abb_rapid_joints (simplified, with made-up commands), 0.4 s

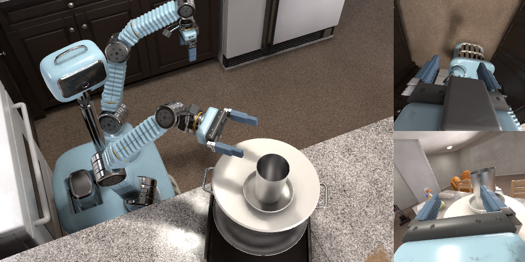R joints 25 -22 24 68 -66 46 -139, 339 -482 1277, 68 -73 10, -72 -69 -9, 94. L joints -32 13 -11 59 -18 115 15, 425 202 960, 0 0 -100, 0 -100 0, 94. Torso joints 253. Camera -6 -1071 2223, 20 56 -81, 93 -37 -3
T_ROB_R: MoveAbsJ [25.3,-22.5,24.1,68.1,-65.5,46.4,-138.6], v10, fine, tool0;
T_ROB_R: g_MoveTo 94.0;
T_ROB_L: MoveAbsJ [-32.5,13.0,-10.6,58.6,-17.9,115.2,15.3], v10, fine, tool0;
T_ROB_L: g_MoveTo 94.0;
Set_torso [253.0];

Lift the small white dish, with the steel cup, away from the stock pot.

T_ROB_R: MoveAbsJ [30.7,-23.1,24.6,67.1,-69.5,53.9,-140.9], v150, fine, tool0;
